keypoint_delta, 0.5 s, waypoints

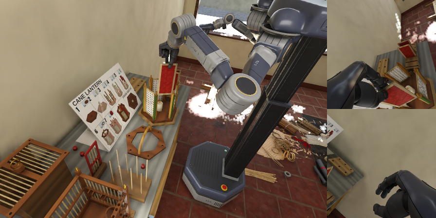R 282 399 1263, -36 93 4, -93 -36 9, 19, tips 15 30 124, 24 64 126, 7 64 125, -10 40 66, -22 39 59. L 60 361 745, -4 100 2, 24 3 -97, 0, tips 15 -39 125, 24 -53 126, 7 -54 126, -10 -43 56, -22 -42 51. Base. Camera 735, 6 65 76, 100 -9 0

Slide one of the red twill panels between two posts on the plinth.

R500500500504502499496498500t500500500i500500500m500500500r500500499l500500500 L496617496503500504503499504t503489497i498507498m499505498r500500500l501501501 B500500500
